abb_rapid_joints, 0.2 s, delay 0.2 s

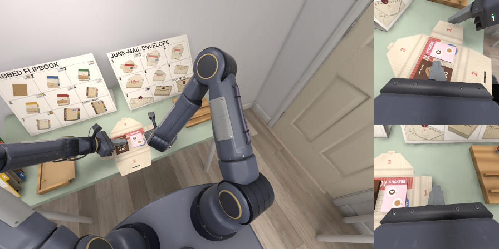R joints -6 57 21 120 51 -60 126, 498 -64 29, 71 -8 -70, 1 -99 12, 0. L joints 20 49 9 103 47 31 48, 496 106 23, 20 -72 -66, -96 -26 0, 0. Torso joints 499. Base. Camera 38 -28 701, 52 -22 -82, -39 -92 0
T_ROB_R: MoveAbsJ [-5.6,56.9,20.8,120.2,51.4,-60.2,125.6], vmax, fine, tool0;
T_ROB_R: g_MoveTo 0.0;
T_ROB_L: MoveAbsJ [19.8,48.9,9.2,103.3,46.6,31.5,47.8], vmax, fine, tool0;
T_ROB_L: g_MoveTo 0.0;
Set_torso [498.8];
Set_base [0.0,0.0,0.0];

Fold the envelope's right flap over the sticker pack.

T_ROB_R: MoveAbsJ [-8.9,55.6,22.7,118.6,57.2,-60.6,122.8], vmax, fine, tool0;
T_ROB_L: MoveAbsJ [19.5,49.3,8.8,103.3,46.4,31.0,48.1], vmax, fine, tool0;
